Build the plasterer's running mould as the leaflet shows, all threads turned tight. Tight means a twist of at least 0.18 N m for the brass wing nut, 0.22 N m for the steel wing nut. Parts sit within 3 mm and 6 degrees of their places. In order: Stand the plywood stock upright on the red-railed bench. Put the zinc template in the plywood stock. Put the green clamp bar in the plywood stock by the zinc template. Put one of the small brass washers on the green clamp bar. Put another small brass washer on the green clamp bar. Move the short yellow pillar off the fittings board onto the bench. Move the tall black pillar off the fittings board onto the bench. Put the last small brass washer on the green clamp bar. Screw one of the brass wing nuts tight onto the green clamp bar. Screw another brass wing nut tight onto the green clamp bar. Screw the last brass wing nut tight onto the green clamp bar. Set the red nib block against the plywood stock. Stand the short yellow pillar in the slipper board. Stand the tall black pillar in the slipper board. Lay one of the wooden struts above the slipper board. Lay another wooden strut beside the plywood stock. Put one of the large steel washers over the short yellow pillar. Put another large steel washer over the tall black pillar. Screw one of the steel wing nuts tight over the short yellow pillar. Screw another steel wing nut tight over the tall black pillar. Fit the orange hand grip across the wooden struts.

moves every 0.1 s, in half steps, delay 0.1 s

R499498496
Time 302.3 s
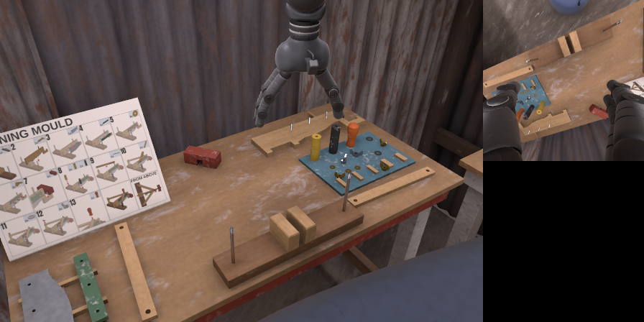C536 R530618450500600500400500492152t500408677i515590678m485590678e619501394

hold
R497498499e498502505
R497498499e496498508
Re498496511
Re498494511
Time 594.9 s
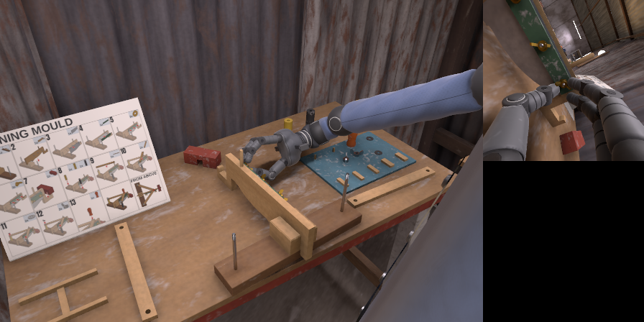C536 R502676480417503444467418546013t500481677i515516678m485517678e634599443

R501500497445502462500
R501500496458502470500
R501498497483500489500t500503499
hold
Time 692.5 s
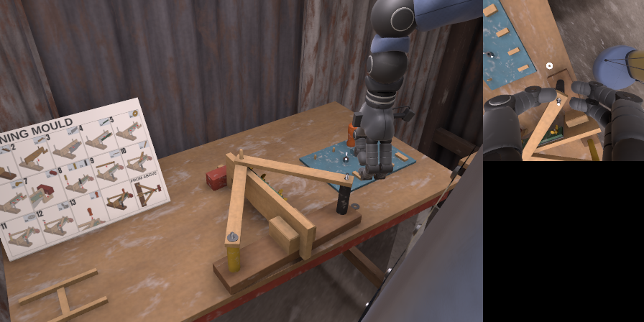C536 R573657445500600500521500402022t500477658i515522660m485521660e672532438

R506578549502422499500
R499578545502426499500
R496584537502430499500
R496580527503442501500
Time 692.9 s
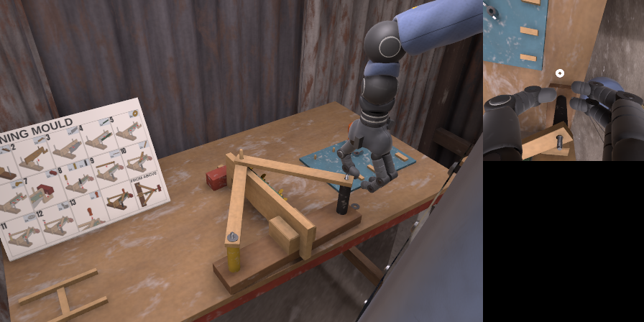C536 R574678456501600500573499432022t500477659i515522660m485521660e666537441

R498564513503464501500e486532509
R499542504503482501500
R497518499501492502500e501524497
hold
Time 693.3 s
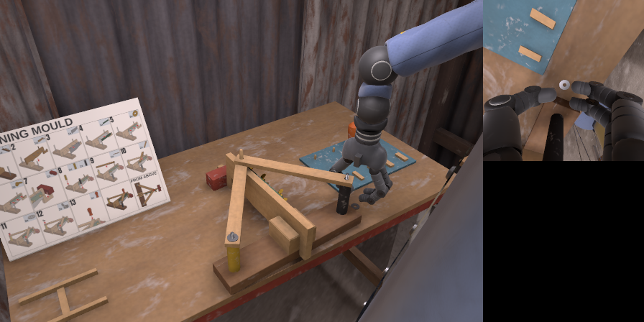C536 R573686458500600500582500442022t500477659i515522660m485522660e664542443

hold
hold
R500514494e504516499
R501532491502502499500
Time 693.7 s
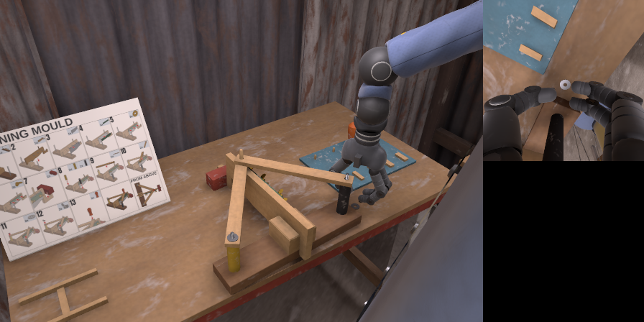C536 R573689457500600500582500442022t500477659i515522660m485521660e664544443

R500538494
R497532499
R499528498
R499518498
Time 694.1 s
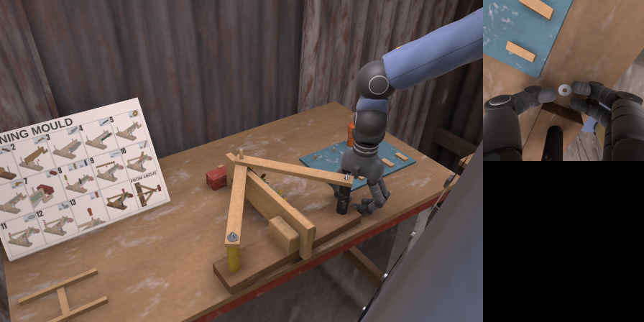C536 R573696457500600500581500442022t500477659i515522660m485522660e661548444

R499506498
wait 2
R499502498
R499500498t500505501i500496501m500497501
Rm500496501
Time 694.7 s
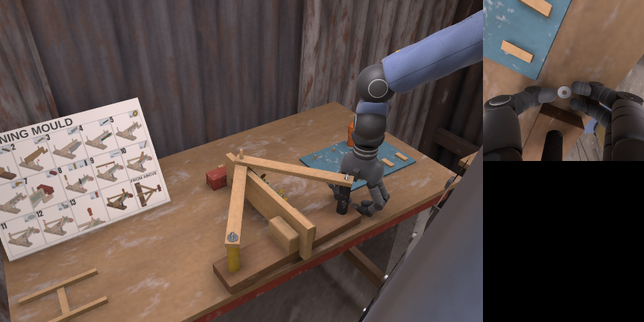C536 R573696457500600501581500442020t500478658i515521660m485521660e661548444

Rt500505500i500496500m500496500
R499500496t500503500i500495500m500495500
Rt500503500i500495500m500495500
hold
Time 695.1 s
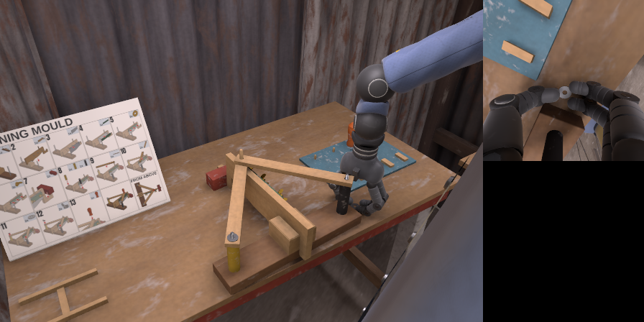C536 R573696457500600501581500442011t500483658i515516660m485517660e661548444

Rt500499500i500500499m500500499
Rt500501498i500499499m500499499
Rt500502498i500498499m500498499
hold
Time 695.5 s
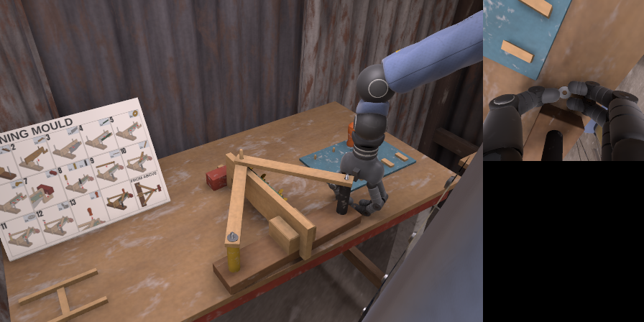C536 R573696457500600501581500442011t500483658i515516659m485516659e661548444

hold
R499486498t500503499
R499474498
R499460496500504500500
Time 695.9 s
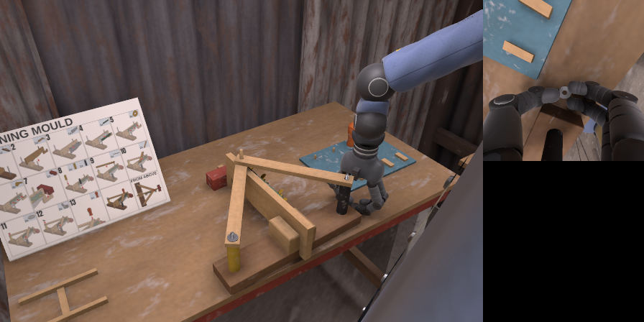C536 R573694457500600501581500442011t500483658i515516660m485516660e662547443

R500450494500510500500
R503430484500522500500
R504412475500534500500e534472482
R502400463498544501500e533468480
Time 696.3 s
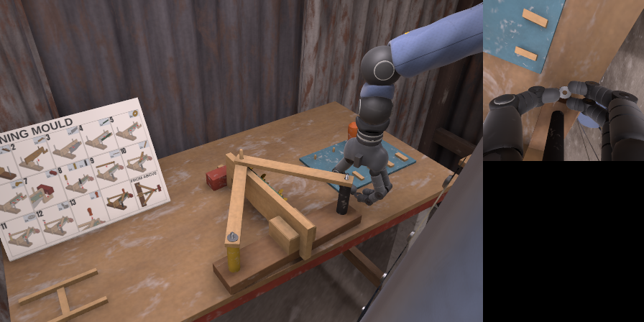C536 R574680454499600501571501430011t500483658i515516660m485516660e668543440

R501396453497552499500e535472477
R497398448497554499500e528474482
R487400450497556499500
R465408461497554499500
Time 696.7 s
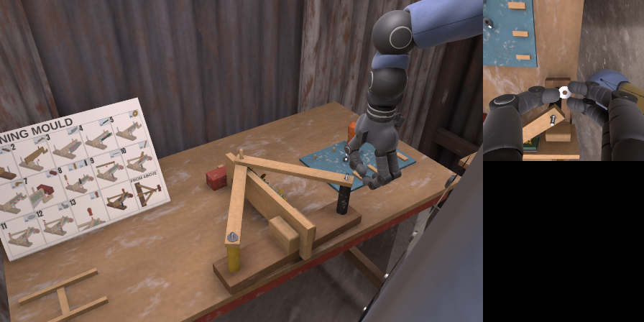C536 R573658445499600501539501408011t500483658i515516660m485516660e674537436

R447422474497550499500
R434460498497542499500
R434498517497534499500e432488536
R453524518497522499500
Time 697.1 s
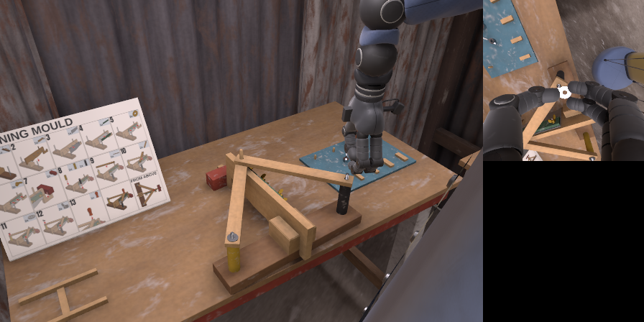C536 R559650445500600500505500400011t500483658i515516660m485516660e663532443

R479530512500512500500
R496520501i500497499m500497499
hold
R498498494
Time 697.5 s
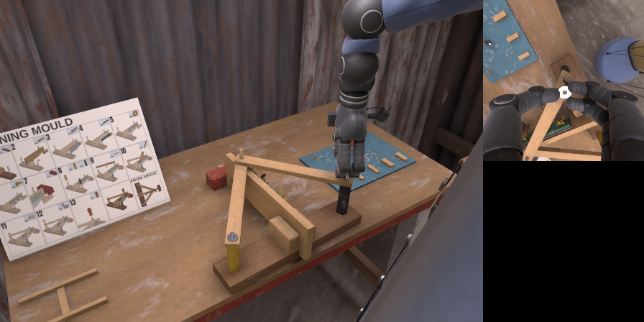C536 R558654446499600500502500400010t500483658i515516660m485516660e659534445

hold
hold
R499498498
hold
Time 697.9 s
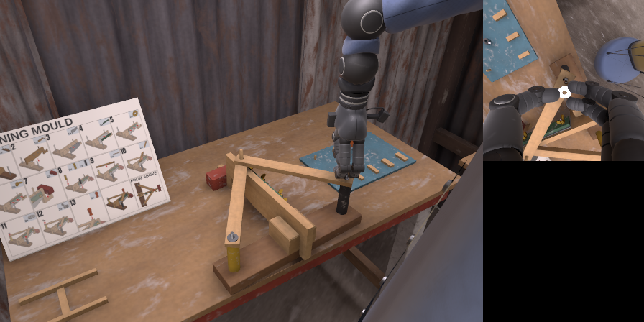C536 R557654446499600500502500400010t500483658i515516660m485516660e659534445

R501498497
hold
hold
hold
R513502495502502499500
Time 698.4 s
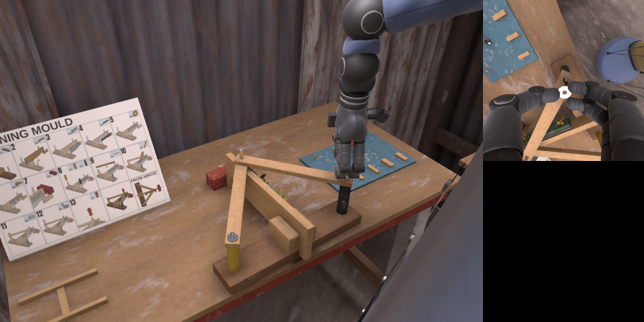C536 R558655446499600500502500400010t500483658i515516660m485516660e659534445

R525506493
R519508493
R503508497
R495506498
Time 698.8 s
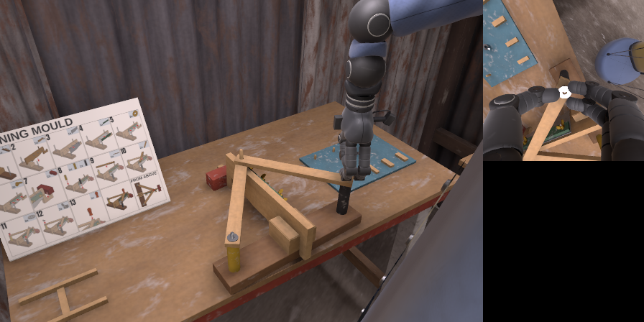C536 R561657445499600500501500400010t500483658i515516660m485516660e662535444

R495506498
hold
R499500496
R499500498
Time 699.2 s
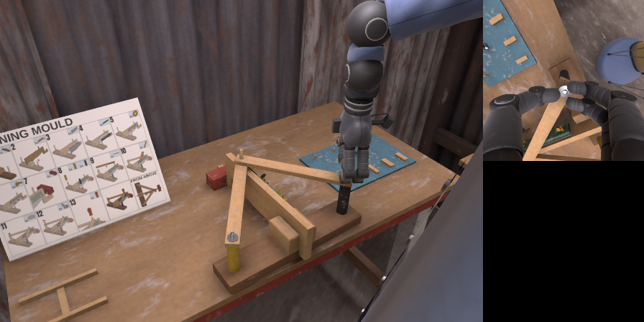C536 R561658445500600500501500400009t500483658i515515660m485515660e661536444

R500500500
R502500499
R503500497
R504500494
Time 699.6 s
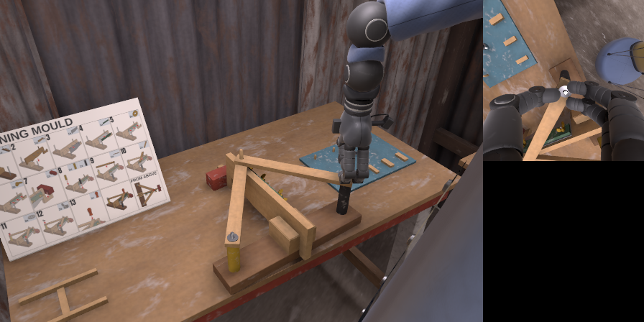C536 R561659446500600500501500400009t500484658i515515660m485515660e662536444

R504500492
R500500494t500503499m500497499
R498502494
R499508496
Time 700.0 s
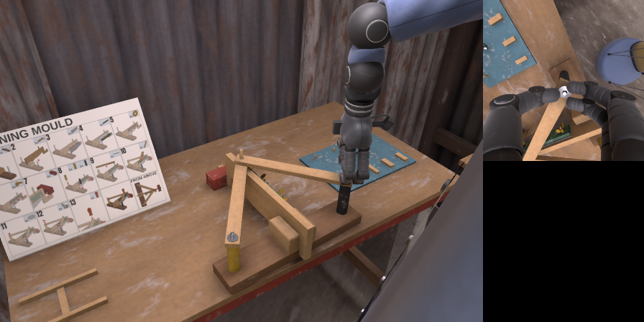C536 R561659445500600501501501400009t500483658i515514659m485515660e661537444

R499510498
R499506498t500504498
Rt500503498i500499500
hold
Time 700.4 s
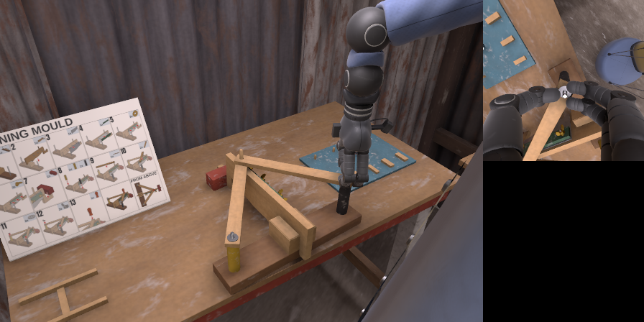C536 R561661445500600500501500400009t500483658i515514659m485515660e661537444

Ri500499500
Rt500502499m500498499
Rt500501500i500499500m500499500
Rt500499500i500501500m500501500
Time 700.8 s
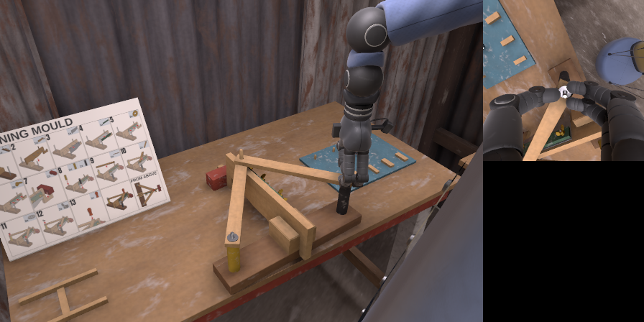C536 R561661445500600500501500400009t500483658i515514660m485515660e661537444

Rt500498500i500503500m500502500
Rt500496500i500504500m500504500
Rt500495500i500505500m500505500
Rt500495500i500505500m500505500
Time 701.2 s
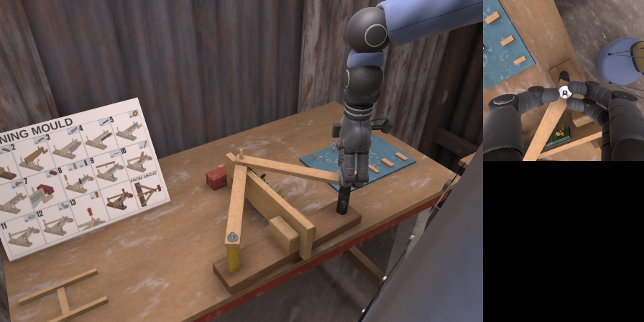C536 R561661445500600500501500400016t500480658i515518660m485518660e661537444

Rt500497500
hold
hold
hold
hold
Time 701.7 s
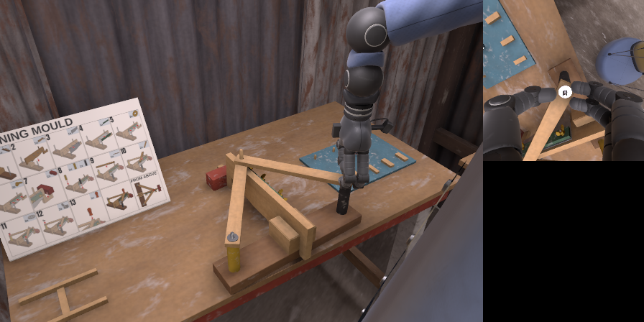C536 R561661445500600500501500400022t500477658i515521660m485521660e661537444

R501482497
R501466497e513486494
R499462496e509484495
R499468496e507490495
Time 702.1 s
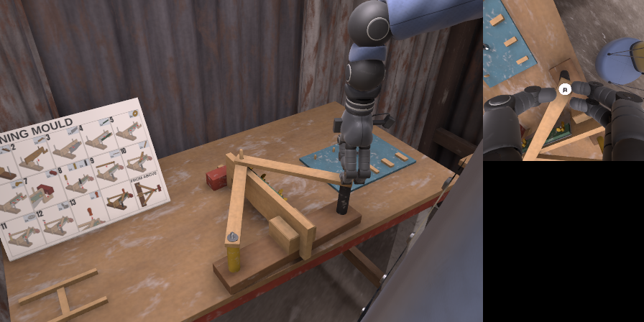C536 R561656445499600501501501400022t500477658i515521660m485522660e662535443

R499490496e508500497
R499508498e502506499
R499510498
hold
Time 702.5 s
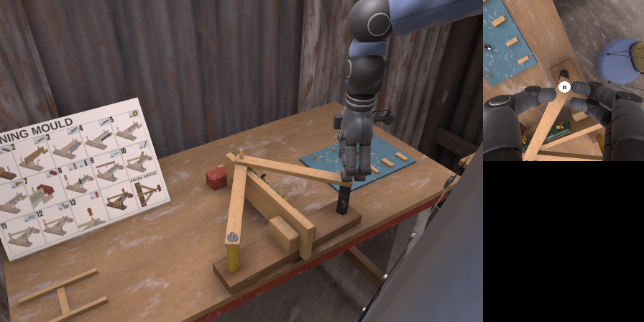C536 R561656445500600500501500400022t500477658i515521660m485522660e662535444

hold
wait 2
Ri500501501
Rt500492508i500508508m500508508
Rt500474518i500529518m500529518
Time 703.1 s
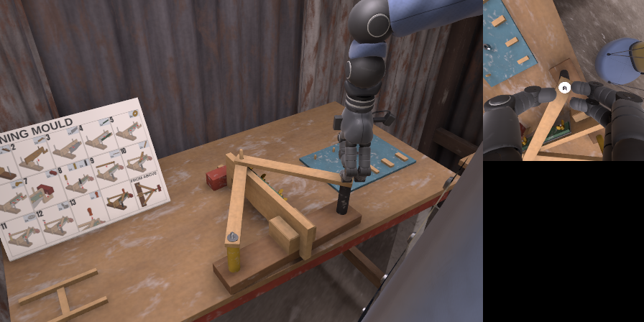C536 R561656445500600500501500400026t500475660i515523662m485523662e662535444

Rt500448520i500546519m500546519
Rt500444510i500553510m500553510
Rt500463501
Rt500480496i500519498m500519498
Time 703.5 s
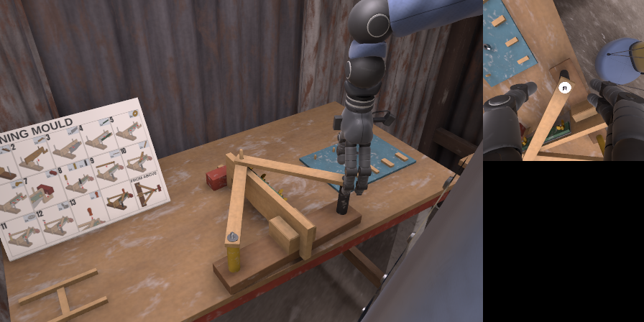C536 R561656445500600500501500400141t500416679i515580681m485580681e662535444

Ri500511497m500510497
Rt500495498
R501496497t500503499i500499499m500499499
R513490506t500511500i500489500m500489500
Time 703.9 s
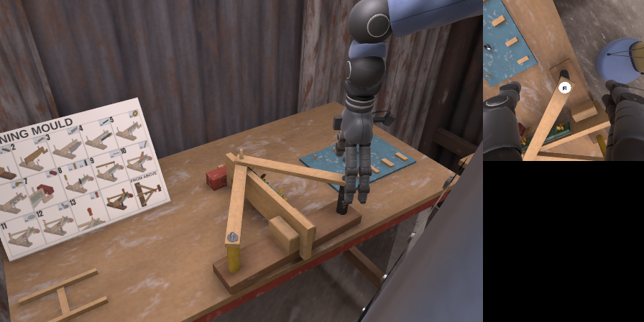C536 R561656445500600500501500400152t500409677i515589678m485588678e662535443

R527484518500498500500t500512500i500488500m500488500
R533484529499496498500t500511499i500490499m500490499
R534488537499496498500t500507499i500490499m500490499
R530494543499494496500t500506500i500489500m500489500
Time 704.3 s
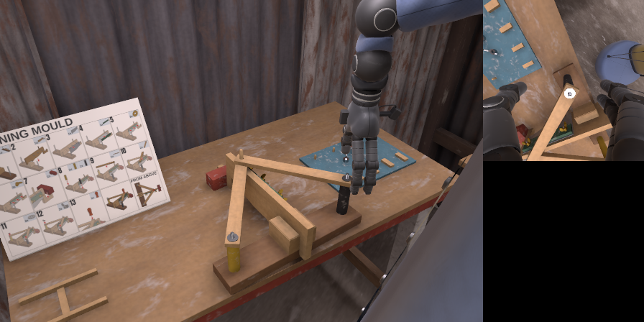C536 R567654450500600500503500400129t500423677i515575678m485574678e668535440

R525500548499494496500t500506500i500488500m500488500
R519506549499494496500t500507500i500488500m500488500e498496501
R515508550499494496500t500508500i500488500m500488500
R511508549499494496500t500508500i500488500m500488500
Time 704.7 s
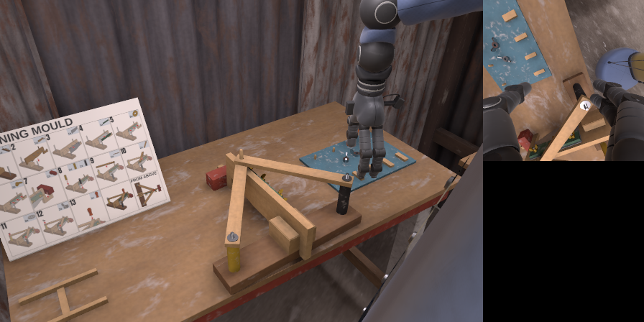C536 R572655461502600498507498400106t500431677i515560678m485560678e668534440

R511512549499494496500t500508500i500488500m500488500
R508516548499494496500t500509500i500488500m500488500
R504518549499494496500t500509500i500488500m500488500
R502518548499494498500t500510500i500488500m500488500
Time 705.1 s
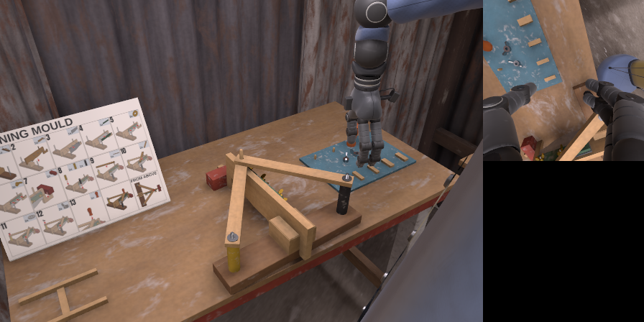C536 R575658472505600496512495401082t500441677i515546678m485545678e664535443

R502518548501494497500t500510500i500488500m500488500
R502520548501494496500t500512500i500488500m500488500
R499522547499494496500t500512500i500488500m500488500e462500519
R497524547499494498500t500512500i500488500m500488500
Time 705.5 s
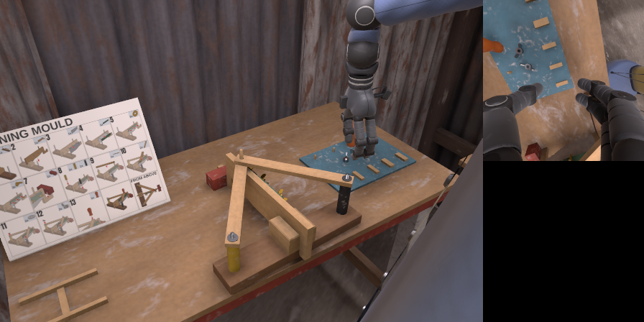C536 R575663484508600494516493402054t500455677i515531678m485531678e657536446

R497522546499494498500t500512500i500488500m500488500
R498526543499496496500t500512500i500489500m500489500
R496528544499496498500t500512500i500495500m500495500
R495532542t500512500i500496500m500496500
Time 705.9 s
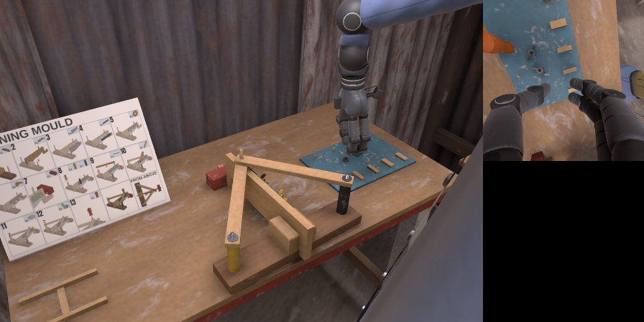C536 R575670494510599493520491402025t500470677i515518678m485517678e649538450

R494532538502498499500t500512500
R494534532t500502499i500496499m500496499
R496532520t500503500i500499500m500499500
R499518509502500499500t500502499i500499499m500499499
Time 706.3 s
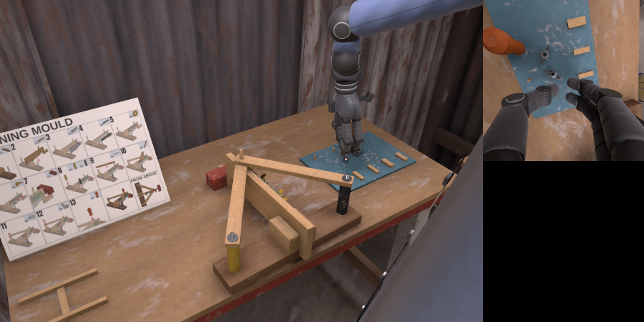C536 R574679503510599492521490403012t500480676i515514678m485514678e642541452

R498504501t500506499i500497499m500497499
Rt500500501i500500501m500501500
Rt500501500i500498500m500499500
Rt500500501i500502501m500502501
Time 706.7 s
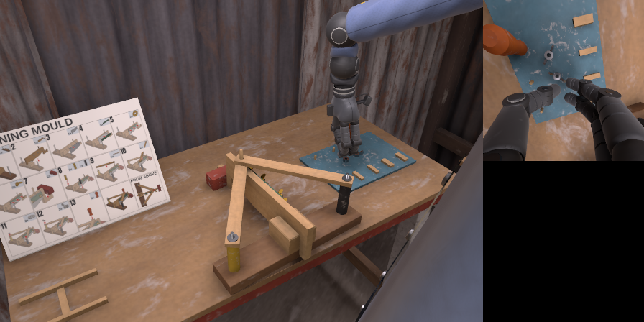C536 R574680503511599493521491403008t500483676i515513678m485513677e641542453

Rt500501500i500501500
hold
R499494496
hold
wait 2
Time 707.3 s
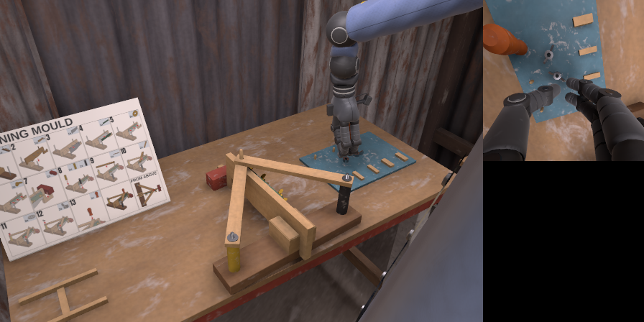C536 R573679503511599493521491403008t500483677i515514678m485514678e642542453

R501496496500484500500
R502498495500470500500
R504506494500462500500e491494503
R504518492500462500500
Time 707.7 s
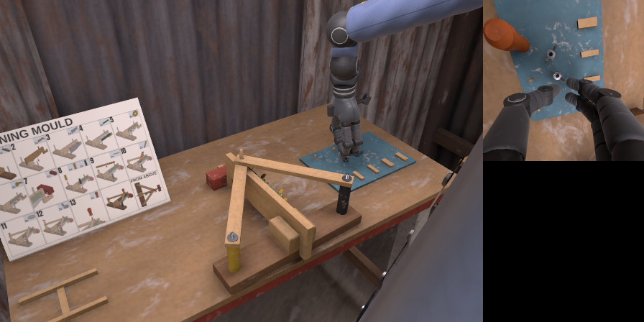C536 R574680503511599494535491407008t500483677i515514678m485514678e641540453

R502522493500478500500
R501524496500496500500
R501524497
R501522497
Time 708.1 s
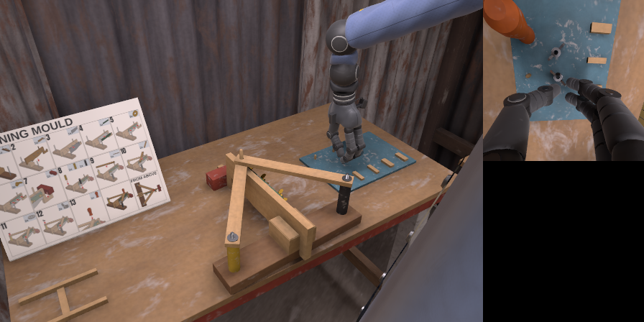C536 R574685502512599495547490412008t500483677i515514678m485514678e640543453

R499512498
Rt500504500i500496500m500496500
Rt500504500i500495500m500495500
Rt500505500i500495500m500495500
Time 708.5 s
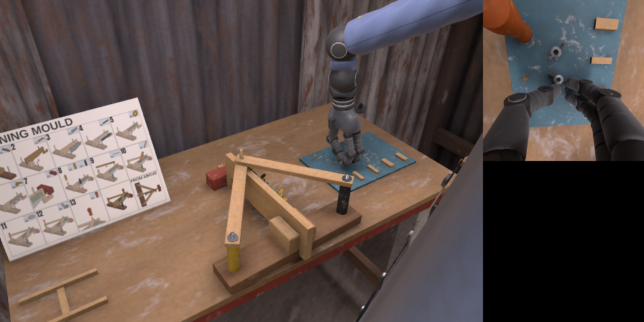C536 R574688502512599496547491412004t500486677i515513678m485513678e639544453

Rt500505500i500495500m500495500
Rt500501500i500499500m500499500
Rt500504498i500496498m500496498
Rt500508496i500493496m500494497
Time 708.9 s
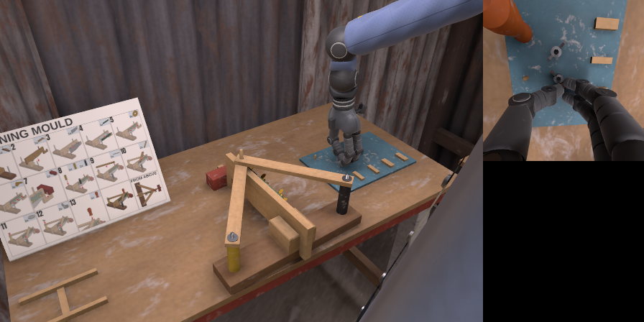C536 R574688502512599496547491412000t500490676i515509678m485508678e639544453

Rt500510495i500491496m500492496
hold
Rm500495498
hold
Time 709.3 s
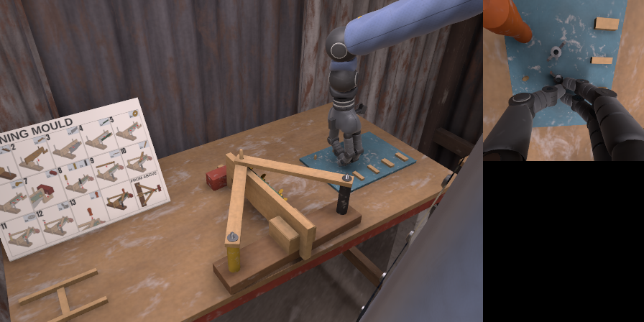C536 R574688502512599496547490412000t500492675i515508677m485504676e639544453

hold
R499478496
R499460496
R499446496i500491497
R495438491
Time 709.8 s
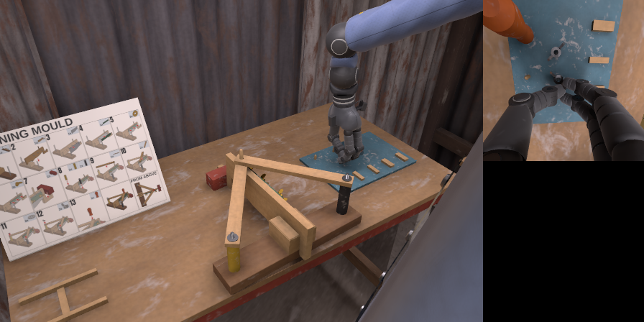C536 R574683502512599496547491412000t500492675i515508677m485504676e642541453

R479428471e501472497
R460420450e496466499
R444424430499498498500e491470503
R433432417499498498500t500508497e485476505
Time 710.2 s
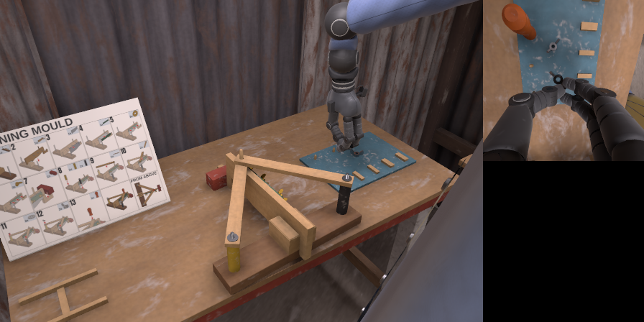C536 R567666493512599496547491412000t500492675i515508678m485504676e643534452

R429446410e469478509
R427456405499498498500
R426456407
R422462404e443468513
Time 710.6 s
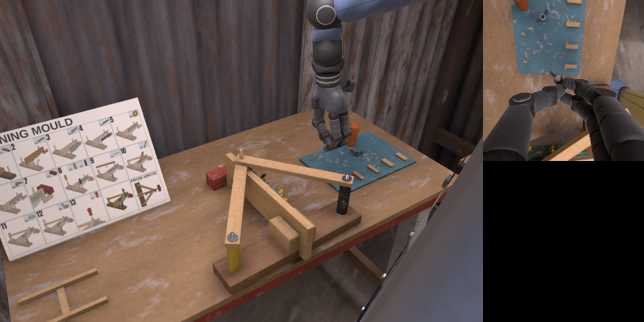C536 R553657477513599498548492413000t500492675i515508678m485504676e637529454

R424468403e431458513
R424468402500498500500e428468512
R421472400e425470511
R424476402498498501500e412458507
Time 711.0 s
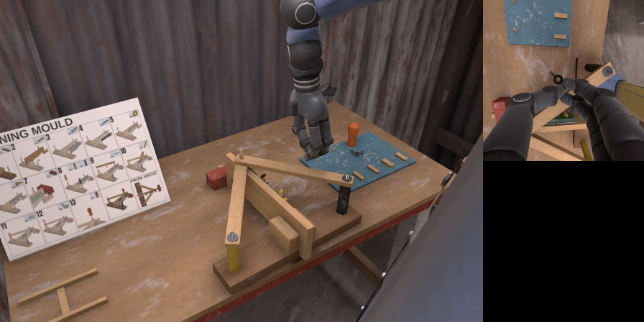C536 R536651456513599499549492413000t500492675i515508678m485504676e621520456

R424478402497498499500e407466507
R422480402500498500500e409484506
R422484402500498500500e411496505
R422486402e405498501
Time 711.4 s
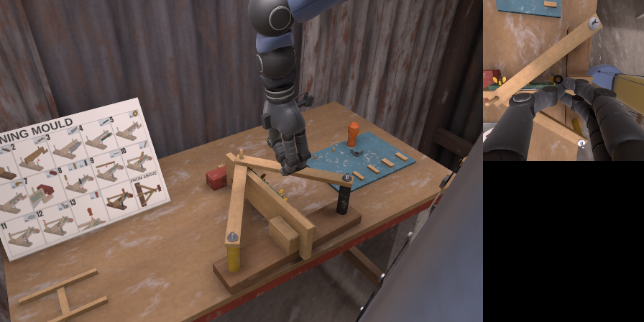C536 R520647436513599499550493414000t500492675i515508678m485504676e600514457

R423490400e395500496
R422492402500498500500i500490495m500495498e394504494
R424496402e395506490
R424502402e390504483
